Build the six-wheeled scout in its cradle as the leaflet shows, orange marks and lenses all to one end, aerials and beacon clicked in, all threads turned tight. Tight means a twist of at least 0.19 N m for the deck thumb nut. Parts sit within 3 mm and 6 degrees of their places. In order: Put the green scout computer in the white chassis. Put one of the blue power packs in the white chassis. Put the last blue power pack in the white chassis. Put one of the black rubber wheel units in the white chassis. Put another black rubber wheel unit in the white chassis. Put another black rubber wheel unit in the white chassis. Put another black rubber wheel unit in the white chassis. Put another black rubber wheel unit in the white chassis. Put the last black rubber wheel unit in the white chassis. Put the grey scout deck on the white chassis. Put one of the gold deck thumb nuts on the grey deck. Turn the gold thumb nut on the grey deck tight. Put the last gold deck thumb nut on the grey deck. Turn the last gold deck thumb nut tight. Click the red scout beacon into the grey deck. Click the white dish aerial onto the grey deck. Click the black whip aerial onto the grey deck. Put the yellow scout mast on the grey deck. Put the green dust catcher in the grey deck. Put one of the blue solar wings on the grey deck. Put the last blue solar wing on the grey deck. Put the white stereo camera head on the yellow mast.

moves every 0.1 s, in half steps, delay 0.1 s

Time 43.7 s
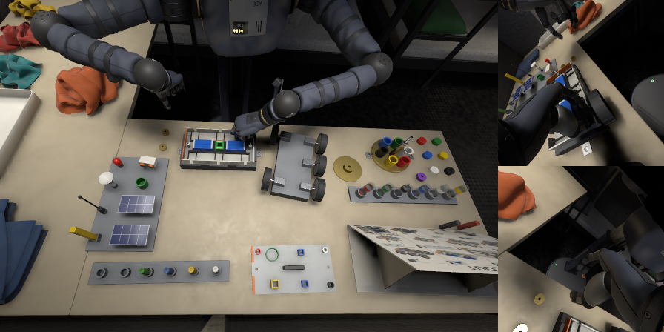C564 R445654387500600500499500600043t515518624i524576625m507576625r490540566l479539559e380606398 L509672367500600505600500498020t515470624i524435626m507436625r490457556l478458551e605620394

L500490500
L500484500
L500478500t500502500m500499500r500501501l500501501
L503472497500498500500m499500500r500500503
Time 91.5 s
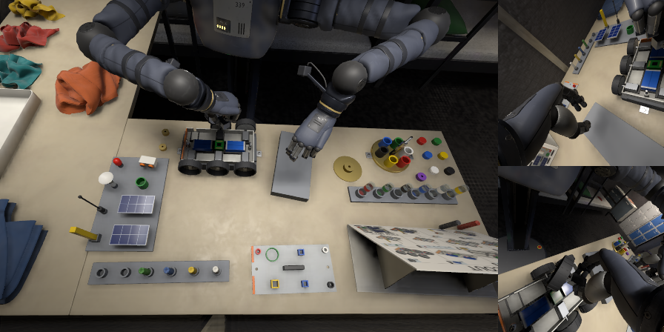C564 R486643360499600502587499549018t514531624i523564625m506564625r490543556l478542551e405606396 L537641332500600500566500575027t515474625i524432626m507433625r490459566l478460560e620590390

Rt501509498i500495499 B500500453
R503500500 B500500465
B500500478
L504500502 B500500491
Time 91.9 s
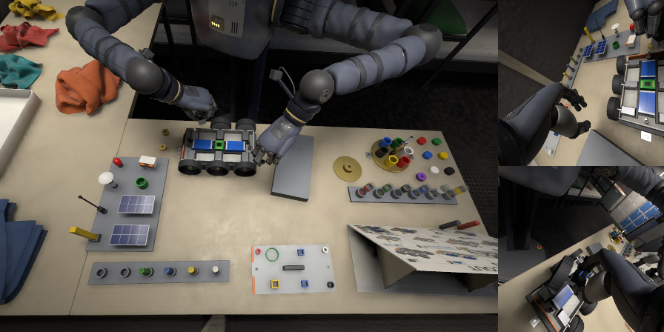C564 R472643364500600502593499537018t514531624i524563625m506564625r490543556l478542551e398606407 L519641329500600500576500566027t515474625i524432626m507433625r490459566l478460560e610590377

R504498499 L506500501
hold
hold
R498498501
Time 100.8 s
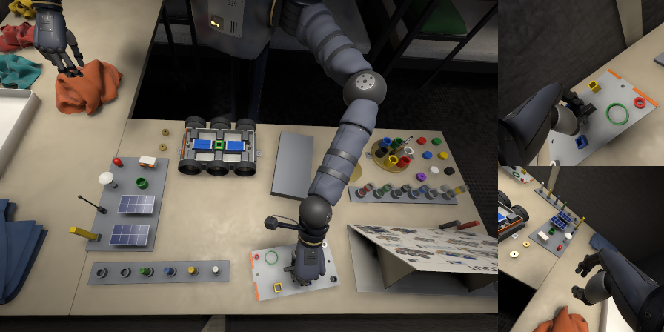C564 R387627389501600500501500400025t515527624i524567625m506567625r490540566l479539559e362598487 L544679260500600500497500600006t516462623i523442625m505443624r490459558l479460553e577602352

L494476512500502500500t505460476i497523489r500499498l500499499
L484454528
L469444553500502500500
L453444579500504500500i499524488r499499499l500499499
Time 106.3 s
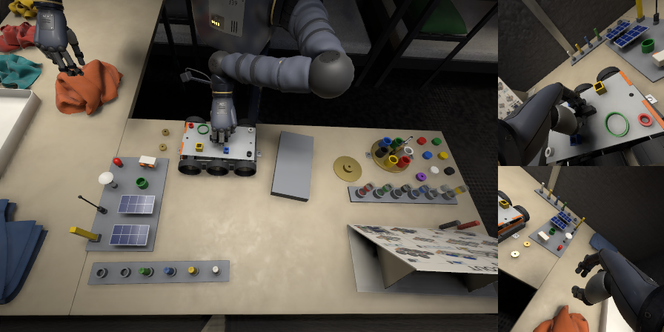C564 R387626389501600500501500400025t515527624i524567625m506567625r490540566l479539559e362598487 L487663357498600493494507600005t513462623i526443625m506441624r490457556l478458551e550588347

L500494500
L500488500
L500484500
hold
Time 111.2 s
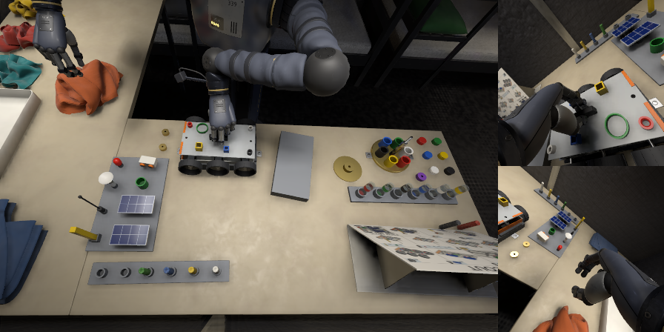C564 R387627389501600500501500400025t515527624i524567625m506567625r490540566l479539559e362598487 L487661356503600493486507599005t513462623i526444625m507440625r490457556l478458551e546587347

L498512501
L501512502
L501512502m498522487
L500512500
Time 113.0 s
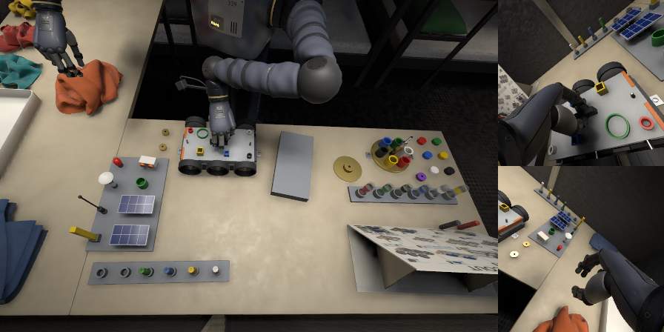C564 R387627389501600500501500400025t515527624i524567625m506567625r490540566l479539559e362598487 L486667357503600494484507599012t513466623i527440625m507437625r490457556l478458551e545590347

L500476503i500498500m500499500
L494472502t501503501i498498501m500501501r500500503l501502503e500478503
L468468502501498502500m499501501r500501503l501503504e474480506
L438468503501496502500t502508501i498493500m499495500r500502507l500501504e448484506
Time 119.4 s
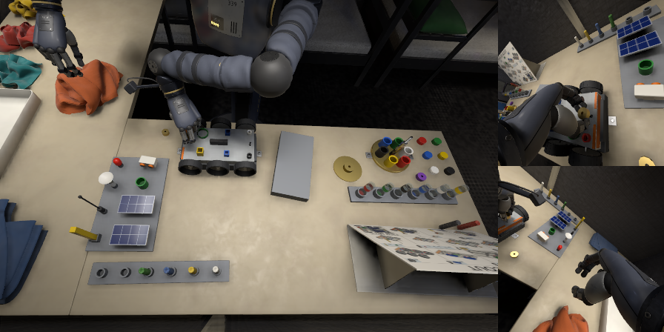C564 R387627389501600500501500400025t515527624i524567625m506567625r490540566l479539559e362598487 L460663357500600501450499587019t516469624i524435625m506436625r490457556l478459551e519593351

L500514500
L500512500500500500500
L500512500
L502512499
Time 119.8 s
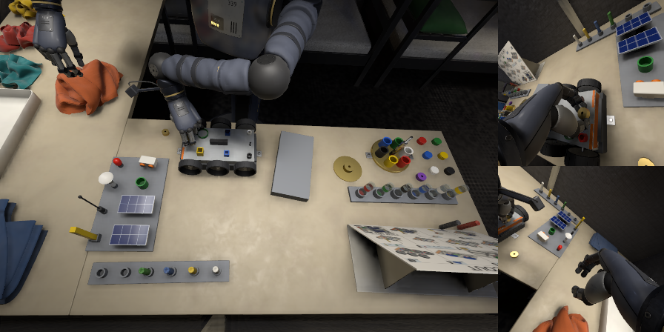C564 R387627389501600500501500400025t515527624i524567625m506567625r490540566l479539559e362598487 L460666357501600500450500587019t516469624i524435625m506436625r490457556l478459551e518595351

L500510500
L500506500
hold
Lt499492498
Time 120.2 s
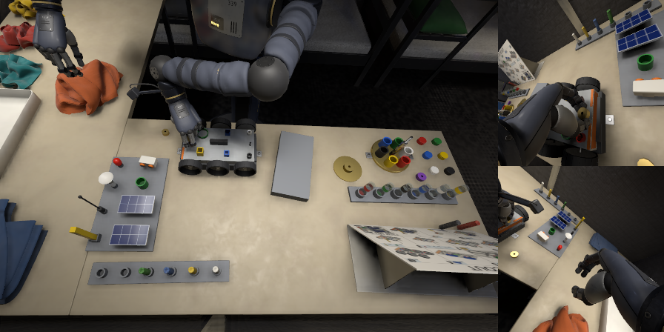C564 R386627389501600500501500400025t515527624i524567625m506567625r490540566l479539559e362598487 L460667357501600500450500587019t515470624i524435625m506436625r490457556l478459551e518596351

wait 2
L502498499
L502498499498506501500
L500498497498542501500
L500500497500580500500e553472486
L502500499500598500500
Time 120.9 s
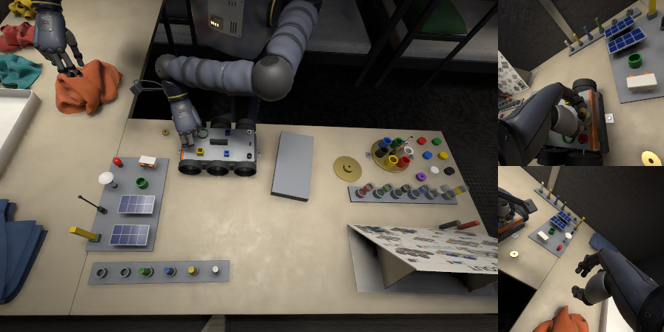C564 R386627389501600500501500400025t515527624i524567625m506567625r490540566l479539559e362598487 L460667357500600500470500595019t514470624i524435625m506436625r490457556l478459551e520595351

L502498499500602500500t501490497i499503499m500504498e581470486
L502498499500604500500t501489497i499504499m500505498
L500500500501604502500t501488497e593480495
L500500500501602502500
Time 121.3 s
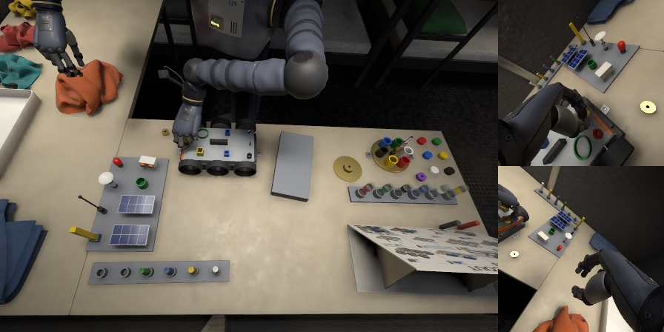C564 R387627389501600500501500400025t515527624i524567625m506567625r490540566l479539559e362598487 L460667357501600500553500585019t515470624i523436625m506437625r490457556l478459551e542588347

L500498500500602500500
L500500500500596500500t500490497e553472509
L500500503503588500500t500489497
L498498501501562502500e496446514
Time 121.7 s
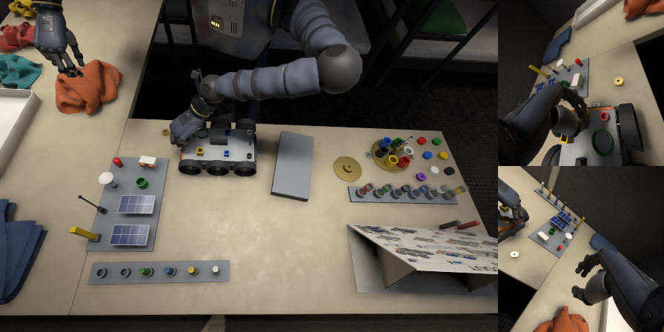C564 R387627389501600500501500400025t515527624i524567625m506567625r490540566l479539559e362598487 L461667357501600500596499529019t515469624i523435625m506436625r490457556l478459551e553581349

L497498500500528503500m500506498
L498498501t500491498m500505498
Lt500490497
hold
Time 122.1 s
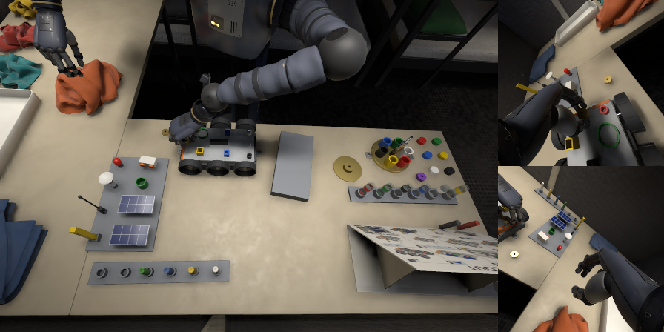C564 R387627389501600500501500400025t515527624i524567625m506567625r490540566l479539559e362598487 L460667357500600500599500517019t515470624i523436625m506437625r490457556l478459551e552577350

Lt500495499i500502500m500502500
L498500501500502500500t500500501i500499500m500499500e506506498
Lt500501500i500498500m500498500e506510498
L500500500500500500500t500502500i500497500m500497500
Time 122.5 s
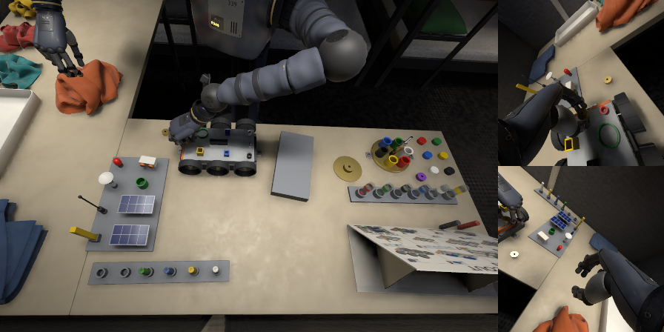C564 R387627389501600500501500400025t515527624i524567625m506567625r490540566l479539559e362598487 L460667357500600500599500516022t515472625i523435625m506435625r490457556l478459551e553578350

L501500502502480499500t500503499i500496500m500496500
L501502502500450497500t500504500m500496500
L500500500500432500500t500504500m500497500r500501502l500501501
L499498498498418501500m500498500r501503504l500501503
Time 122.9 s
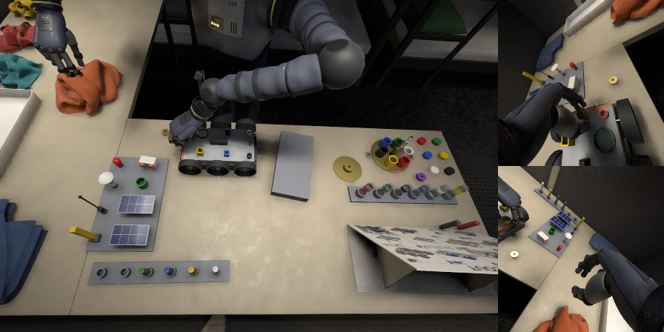C564 R387627389501600500501500400025t515527624i524567625m506567625r490540566l479539559e362598487 L460667357501600501589499546030t515475625i523431625m506431625r490458557l478459551e553584348

L499500498498408501500i500499500r500502506l501503504e441522494
L498500501497404500500r500500504l501501505
L498500501499402498500r500500503e412512502
L498500501500402500500r500500502l500500503
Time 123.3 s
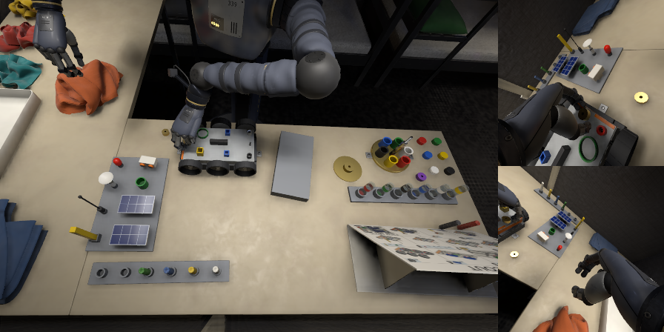C564 R387626389501600500501500400025t515527624i524567625m506567625r490540566l479539559e362598487 L460667357500600500546500589032t515477625i523430625m506430625r490459562l479461556e543588347

L500500500500402500500r500500502e410520513
L501502502500402497500r500500502l500500502
L501502502500402497500t500496500i500502501m500503500r500500502e428526516
L500502503500402497500t500494500i500503501m500505500
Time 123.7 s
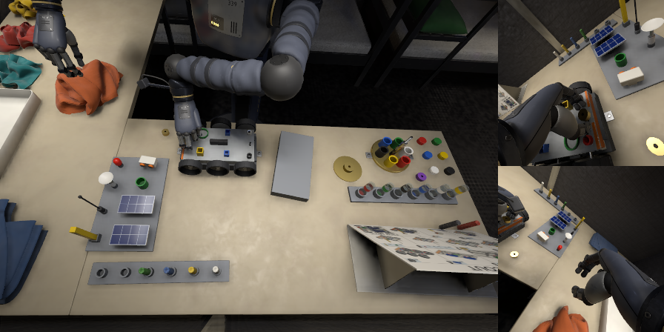C564 R387627389501600500501500400025t515527624i524567625m506567625r490540566l479539559e362598487 L460667357500600500465500594031t515476625i523430625m506431625r490460565l478461559e521594350

L498500501499408498500i500504500e442506521
L501500502500440500500t500498500i500502500m500501500
Lt501494498i500504499m500502499r500500499l501500499
Lt501490497i500505498m500504498r500500497l501500497
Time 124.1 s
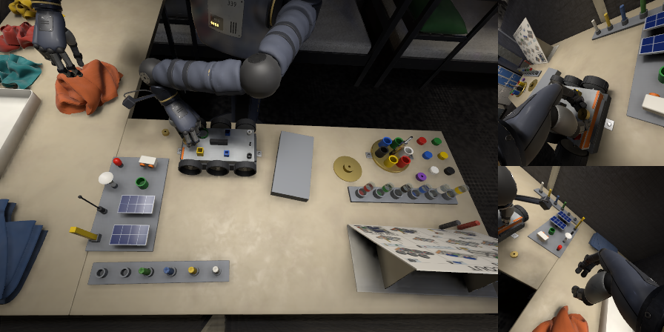C564 R386627389501600500501500400025t515527624i524567625m506567625r490540566l479539559e362598487 L460667357500600500427500569022t515471624i524434625m506434625r490460565l479461559e514596353

L502500499500500500500t501489497i499505499
Lm500503499r500500497
L502498499500504500500i499504499r500500497l501500498
L502500499500538500500i500505499l501499498e515480496
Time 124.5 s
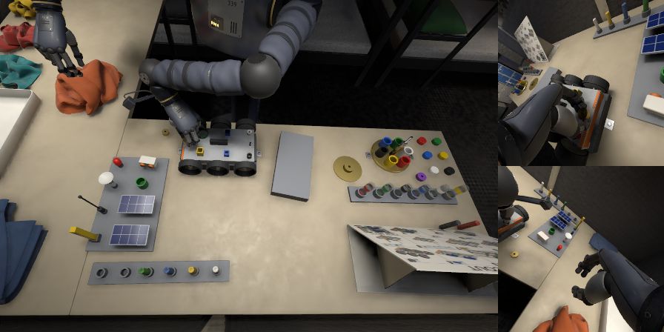C564 R386627389501600500501500400025t515527624i524567625m506567625r490540566l479539559e362598487 L460667357500600500428500569019t515470624i523435625m506436624r490460562l479461556e514596353

L502500499500576500500t501489497m500503499r500500497l500500498
L502498499500594500500l500500498
L500500497500596500500r500499497l500500498e562468484
L500500497501596502500
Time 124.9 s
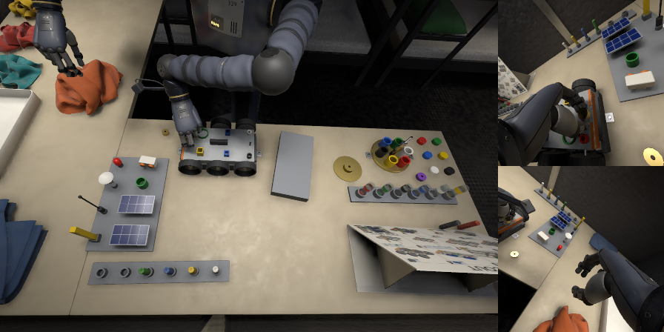C564 R387626389501600500501500400025t515527624i524567625m506567625r490540566l479539559e362598487 L460667357501600500484500599019t515470624i524436625m506437624r490460559l479460553e523589350

L499500498501598502500e580474487
L499500498500598500500r499499498l500499499
L500498500500598500500e587484494
L500500500501598502500
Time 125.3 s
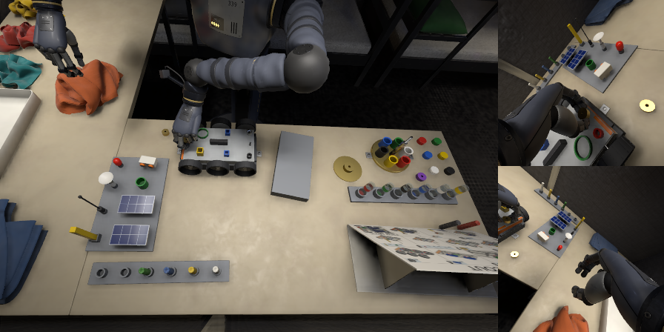C564 R387626389501600500501500400025t515527624i524567625m506567625r490540566l479539559e362598487 L460667357501600500546500589019t515470624i524436625m506437624r490458557l479460552e536585348

L500500500501596502500r500498499l500499499e572482504
L500500500500590500500
L498500501502582499500
L498500501501564502500e496456514
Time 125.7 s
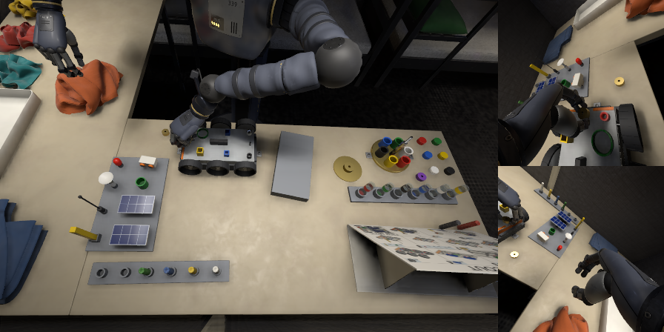C564 R387626389501600500501500400025t515527624i524567625m506567625r490540566l479539559e362598487 L461667357501600500592499538019t515469624i524435625m506436624r490457556l478458551e551581349

L498498501500534503500
hold
hold
Lt500492498e503506497
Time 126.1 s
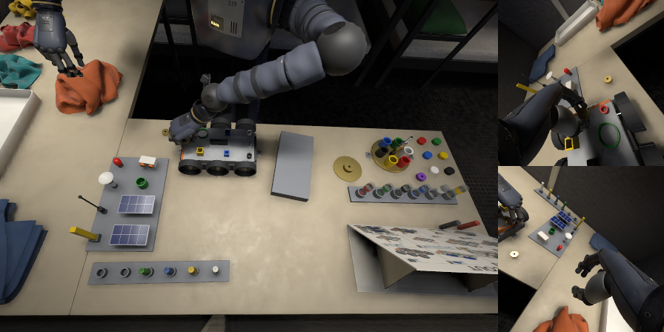C564 R387627389501600500501500400025t515527624i524567625m506567625r490540566l479539559e362598487 L460667357500600499599500517019t515469624i524435625m506436624r490457556l478458551e551575351

L498500501500502500500t500497499i500502499m500501499e505510496
Lt500501500i500499500m500499500e503508497
L498500501502494499500t500502500i500498500m500498500
L500500503502468499500t500502500i500496500m500496500
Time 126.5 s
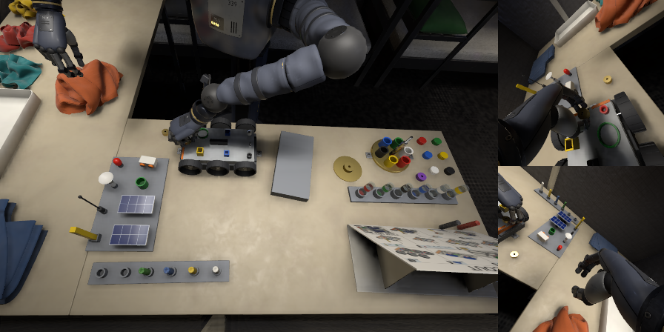C564 R387627389501600500501500400025t515527624i524567625m506567625r490540566l479539559e362598487 L460667357501600500598499518022t515472624i524435625m506435624r490457556l478458551e551577350

L501500502500442500500t500503500i500495500m500495500
L502500499498426501500m500497500
L499500498498414501500t500503500m500499501r500502502l500501502e455530492
L497500500500406500500m500499501r500501503l500501503
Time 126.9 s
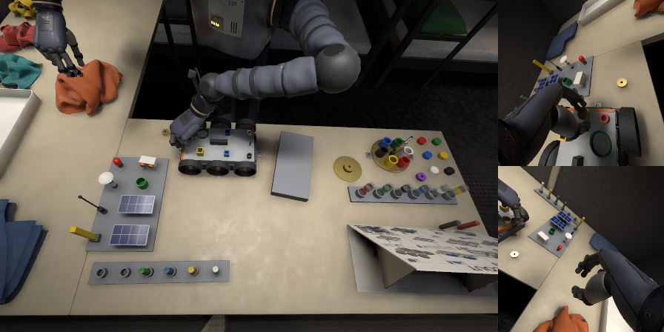C564 R387626389501600500501500400025t515527624i524567625m506567625r490540566l479539559e362598487 L461667357500600500576500565029t515474624i524430625m506431624r490457556l478459551e549585348

L497498503499402498500t500502500r500502506l501503504e413512500
L498500501499402498500l501501505
L500502500499402498500e412514509
L503502500499402498500r500500502l500500503
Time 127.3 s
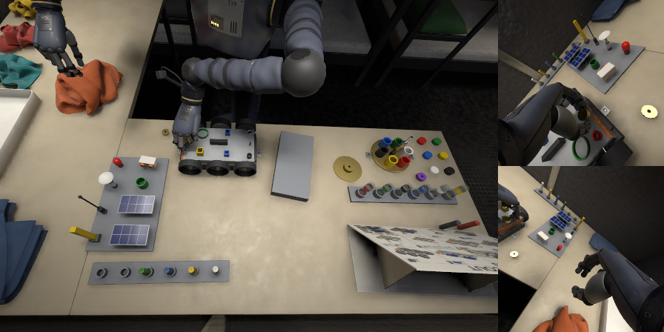C564 R386627389501600500501500400025t515527624i524567625m506567625r490540566l479539559e362598487 L460667357500600500512500599031t515476624i524430625m506430625r490459562l479461557e531589348

L501500502499402498500r500500502e423524516
L500500503502402499500t500496500i500505500m501504500r500501504l500500502
L498500501502402499500e444524517
L500502500499418498500i500505500m500504500e451502519
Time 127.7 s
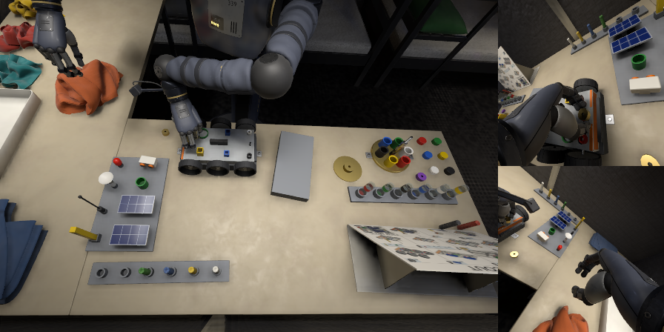C564 R386627389501600500501500400025t515527624i524567625m506567625r490540566l479539559e362598487 L460667357500600500442500581026t515474624i524433625m507433625r490460566l478461559e517595352

L500500500499456498500t500499500i500501500m500501500
Lt500497500i499502500m500502500r500500499
Lt501492498i499504499m500504499r500500497l501500498
Lt501492498
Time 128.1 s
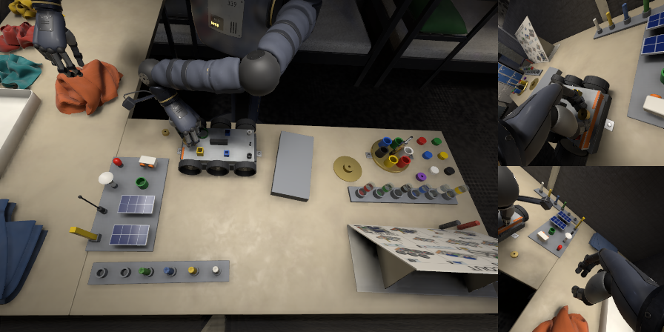C564 R387626389501600500501500400025t515527624i524567625m506567625r490540566l479539559e362598487 L460667357501600500427501569021t515472624i524436625m506436625r490460565l478461559e513594353

Lt501490497i499505498m500504498r500500497l501499497
L500500500500516500500r500500497
L502500499500552500500t501490498m500504499r500500497l501500498e521478494
L502500499501584502500i500505499r500500497l500500498
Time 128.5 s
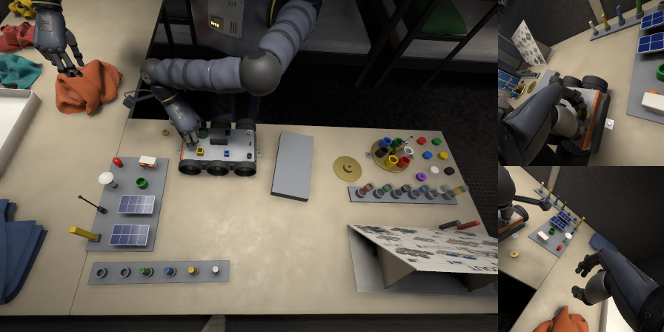C564 R386627389501600500501500400025t515527624i524567625m506567625r490540566l479539559e362598487 L460667357501600500441500580019t515470624i523436625m506437624r490460562l479460556e515592353

L502500499501596502500r500500497l500500498e557466485
L502500499500598500500l500500498
L500500500500598500500t500490497r500499497l500499498e571472486
L500500500500596500500
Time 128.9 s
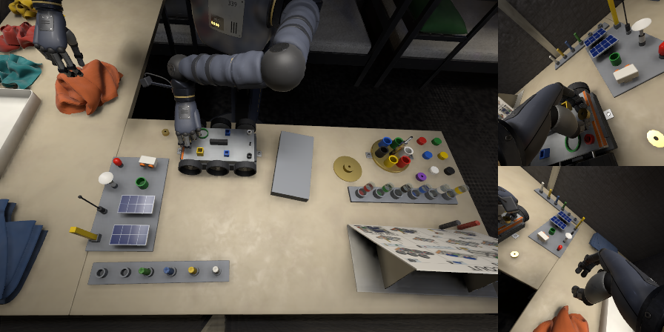C564 R387627389501600500501500400025t515527624i524567625m506567625r490540566l479539559e362598487 L460667357500600500501500600019t516471624i524437625m507437625r490460559l479460553e525587350

L500500500500596500500e585484491
L500500500500598500500r500499499l500499498
L500500500503598500500e580486500
L500500500503594500500
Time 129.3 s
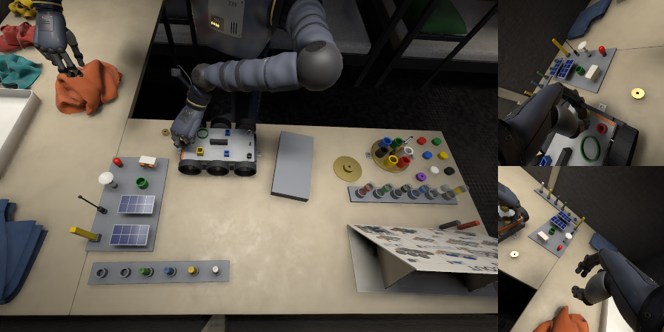C564 R387626389501600500501500400025t515527624i524567625m506567625r490540566l479539559e362598487 L460667357501600500574499567019t516470624i524437625m507437625r490459557l478458551e546582348

L501500502501586502500t499491498r499498499e534466511
L500500503501578502500
L498500501500552500500
hold
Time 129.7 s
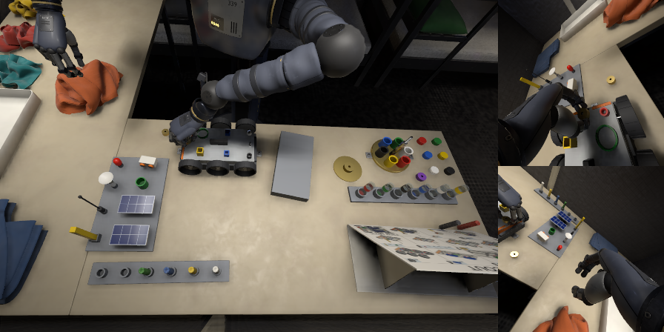C564 R386627389501600500501500400025t515527624i524567625m506567625r490540566l479539559e362598487 L460667357501600499598500518019t515470624i524437625m507436625r490457556l478458551e549573351

hold
L500500500501500502500
hold
hold
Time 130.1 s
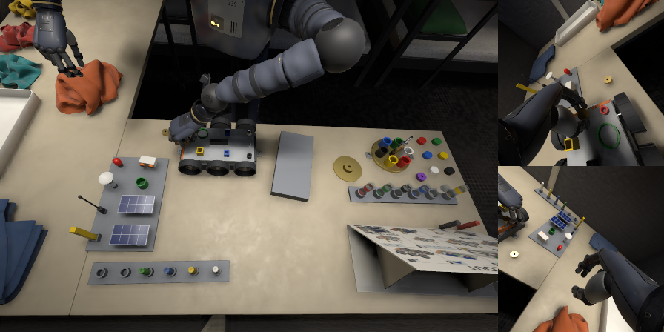C564 R387627389501600500501500400025t515527624i524567625m506567625r490540566l479539559e362598487 L460667357500600500599500517019t515470624i524437625m507437625r490457556l478458551e549573351

Lt500492498i499504499
L500500500502502499500t500497499i500502499m500502499e503506497
Lt500501500i500499500m500499500e507514497
L501500502500494500500t500502500i500498500m500498500
L503502503499462498500t500503500i500497500m500496500e522550485
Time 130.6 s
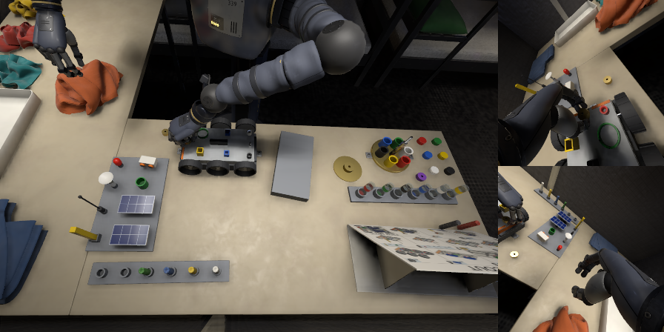C564 R387627389501600500501500400025t515527624i524567625m506567625r490540566l479539559e362598487 L460667357500600500599500517021t515472624i524436625m506436625r490457556l478458551e551576350

L501502502499432498500t500504500i500496500m500496500
L500500497498414501500m500497500e482546487
L499498498498406501500i500498500m500498500
L496498501498402501500t500501500i500498500m500498500r500501502l500501501e425518496
